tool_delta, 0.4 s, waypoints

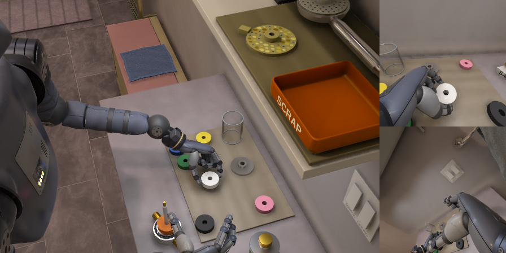R 3 792 508, 0 14 99, 99 12 -1, 96, tips 15 -12 123, 21 106 124, 4 106 125, -13 107 122, -28 104 102. L 33 1096 853, 26 77 -59, -91 0 -41, 32, tips 15 -14 124, 15 -78 125, 6 -44 68, -10 -40 60, -21 -40 54. Camera 1140, -2 72 70, 100 2 0

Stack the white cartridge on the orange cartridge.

R500499500 L550565467499500501485t501485498i501515498m500500496r500499497l500500498
